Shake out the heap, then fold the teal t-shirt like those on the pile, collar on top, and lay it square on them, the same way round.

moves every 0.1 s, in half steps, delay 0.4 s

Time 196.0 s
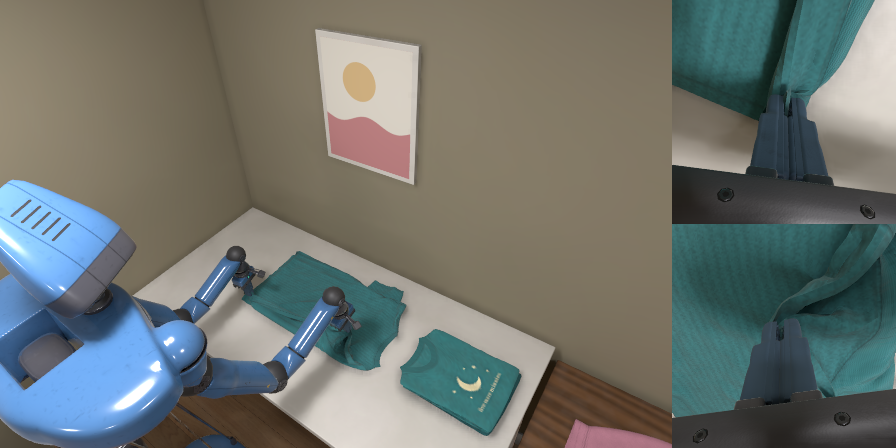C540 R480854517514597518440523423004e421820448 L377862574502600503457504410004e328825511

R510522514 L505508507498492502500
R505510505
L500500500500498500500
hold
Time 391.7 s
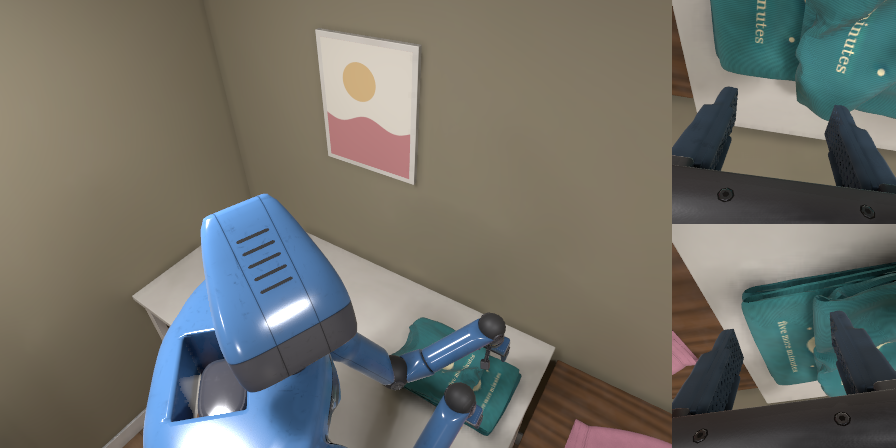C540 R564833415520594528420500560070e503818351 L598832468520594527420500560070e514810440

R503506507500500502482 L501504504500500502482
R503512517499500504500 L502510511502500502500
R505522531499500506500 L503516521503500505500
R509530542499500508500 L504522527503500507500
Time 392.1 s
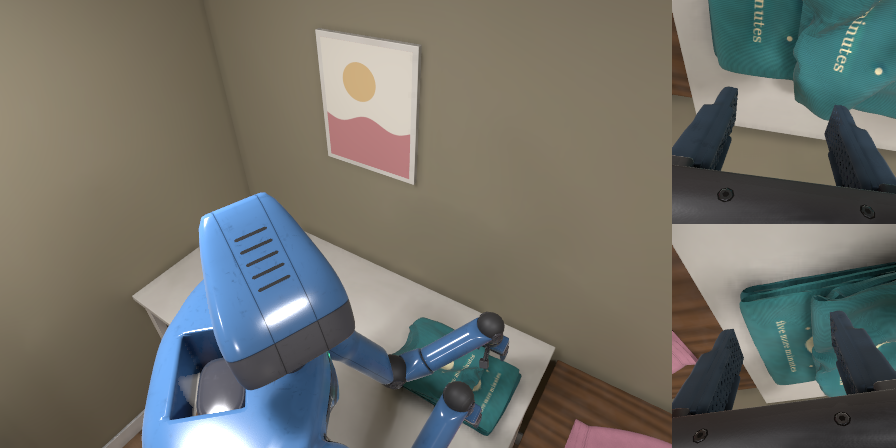C540 R564833416521594527420500560070e503818351 L597832469520594527420500560070e514810441

R510534548498500510500 L505526529503500507500
R512536553500498512500 L507528532503500507500
R512538553500498512500 L507528532503498507500
R510538550498500510500 L505528531503498507500
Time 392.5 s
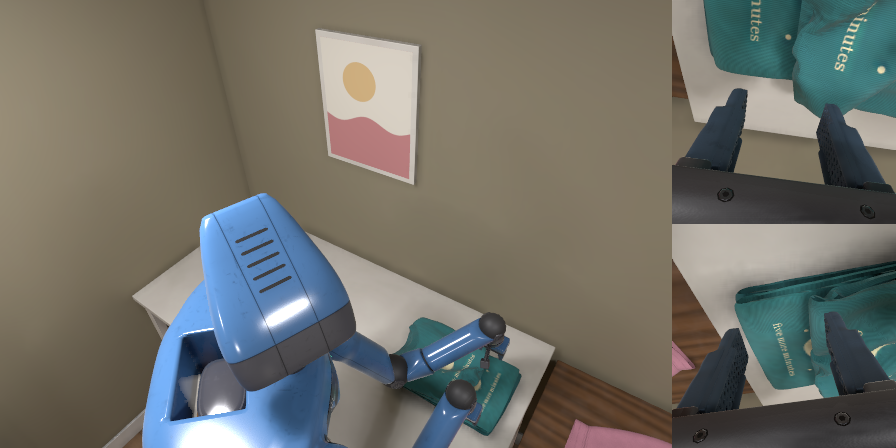C540 R565836419518595527420498560055e504817353 L598834471518594528420497560052e515810441

R508536548498500510500 L503528531503500507500
R509532544500500510500 L504524527503500507500
R507522534501500506500 L505518521503500505500
R505514521499500504500 L502510512
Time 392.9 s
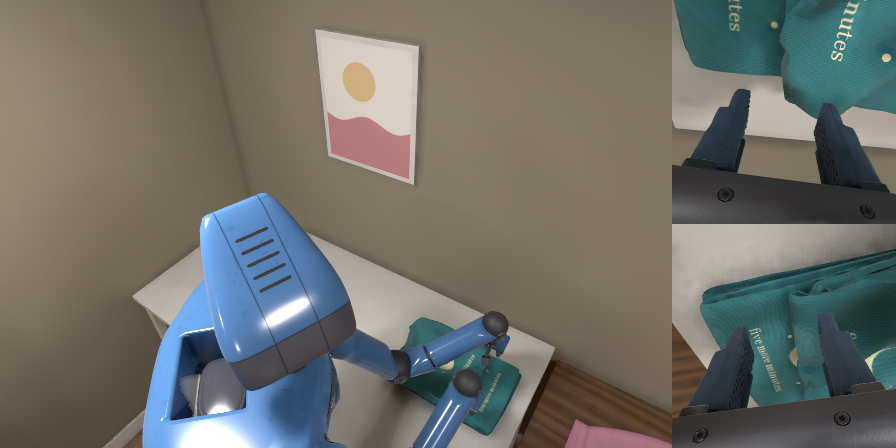C540 R567843429510596526420493559052e510812360 L599840477514594530420493560052e517808444

L501502506502500500500
R500500502
hold
hold
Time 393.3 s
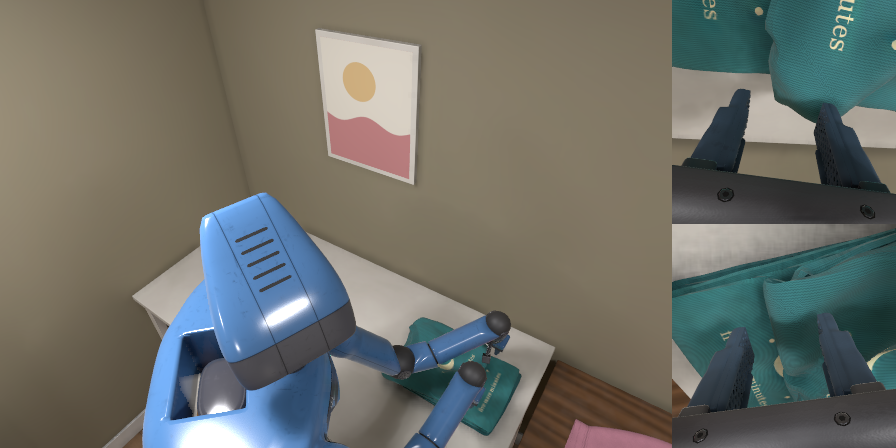C540 R569851440503597525421487559052e515806367 L600846484508594532421487559052e519805446

R500502500 L500504498
R500506500 L500510498
R500512500 L500518498
R498514498 L502522498
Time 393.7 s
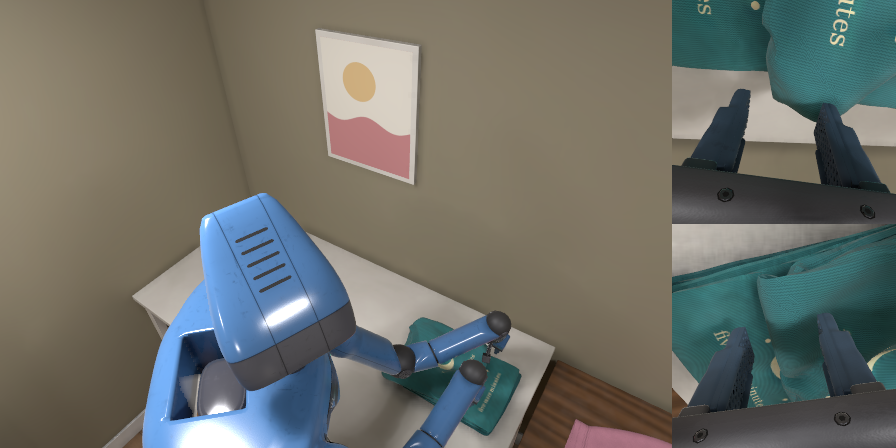C540 R569852441502597525421486559052e515805368 L600847485508594533421486559052e519805446

R498516498 L505526497
R500518498 L505526497
R500520498 L503528496
R500520498 L503528496
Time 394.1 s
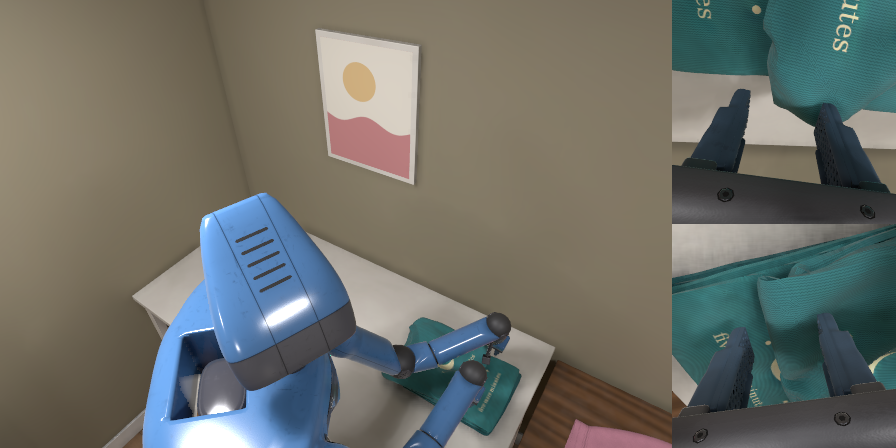C540 R570853441502597525421486559052e515805368 L601849484508594533421486559052e519805446

R498518498 L502526498
R498514500 L502522498
R500512500 L500518498
R500508498 L502512498
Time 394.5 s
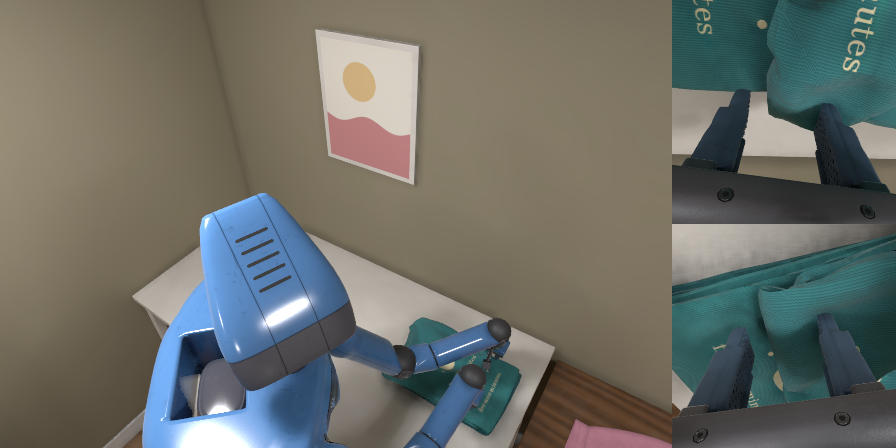C540 R569857441502597525421486559052e515806367 L602855484508594533421486559052e519805445

R500504498 L500508498
hold
R500504500
hold
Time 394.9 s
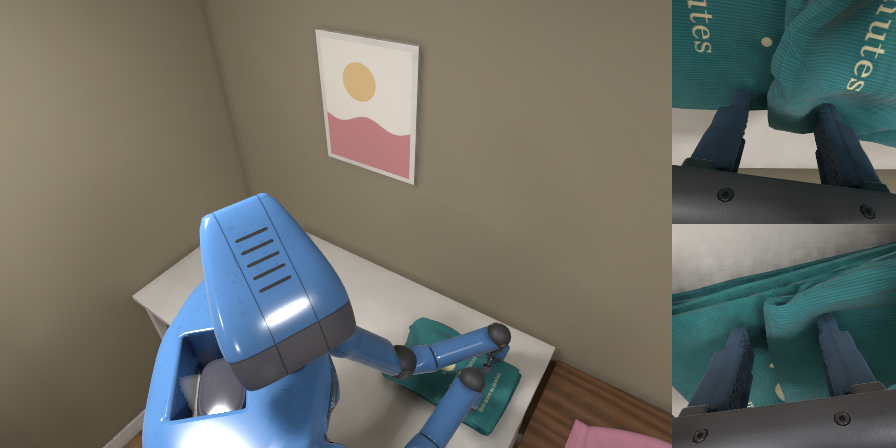C540 R569861441502597525421486559052e515806367 L602860483508594533421486559052e520805445

R500502500500498500500
hold
R500504500500500500500
hold
hold
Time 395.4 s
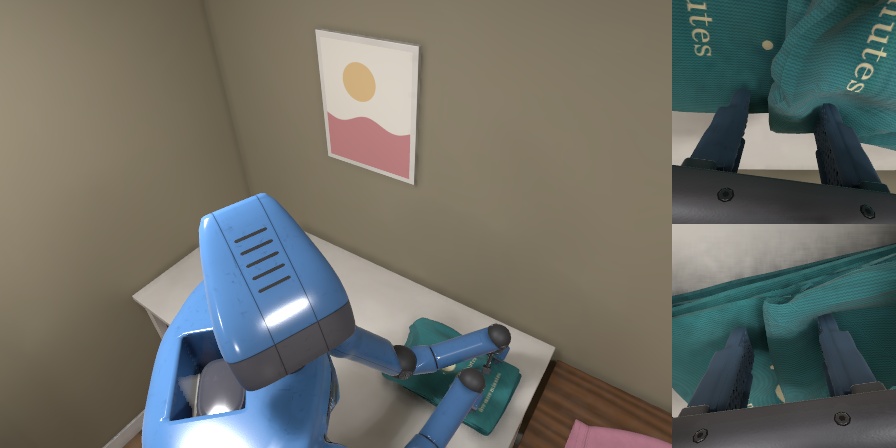C540 R569861441502597525421486559052e515806367 L602861483508594533421486559053e520805445

R500502498
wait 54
R500504500500500500497 L500504500498500500497
hold
hold
R500502498498500500497
L500504500500500500497
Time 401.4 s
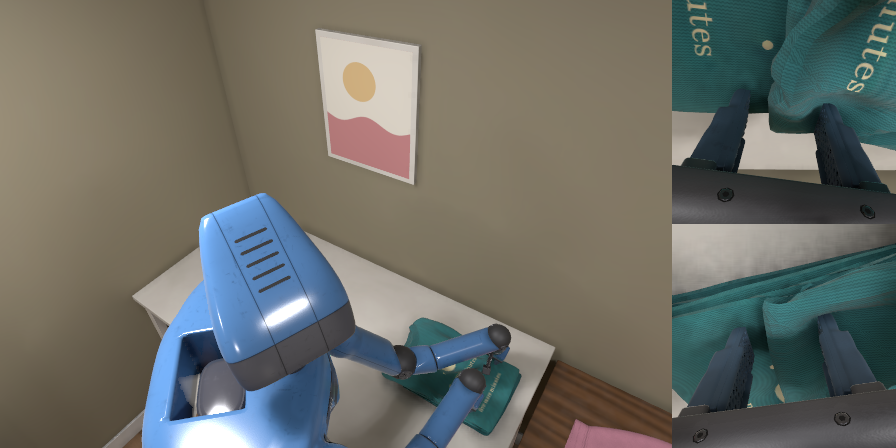C540 R569861441501597525420486559052e515806367 L602861483508594533421486559053e520805445

R502504498498500500497
L502504498498500500497
R502504498500500498497
L500504498498500500497
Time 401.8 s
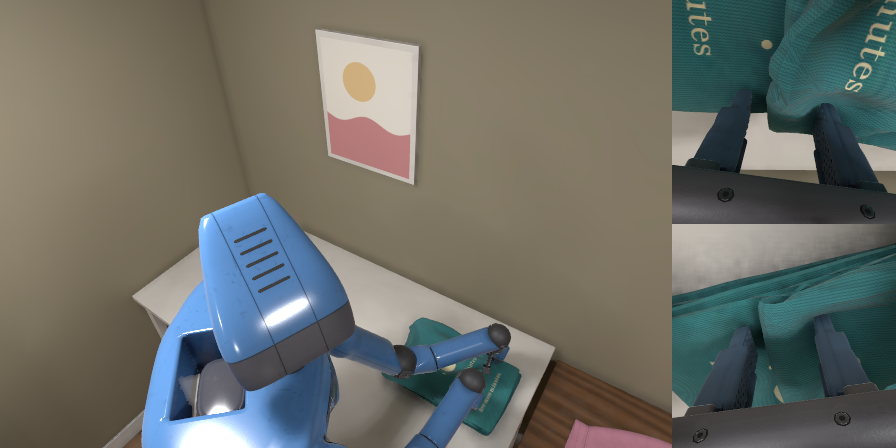C540 R569861441501597525421485559046e515806367 L602861483508594533421486559047e520805445

R502504498498500500497
R502504498498500500500 L502504498500500500497
R502504498500500500497
L500504498500500500497
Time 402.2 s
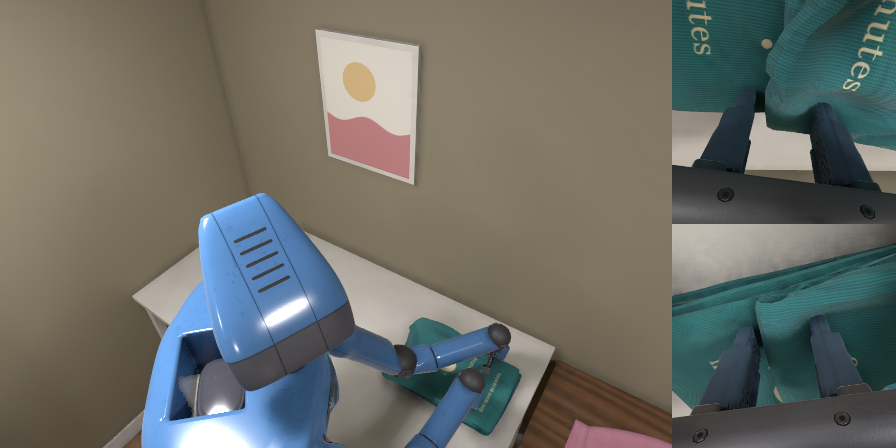C540 R569861441501597526420486559041e515806367 L602860483507594533420486559042e520805445

R503504496498500498497
L502504498498500500497
R502504498498500500497
L500504498498500498497
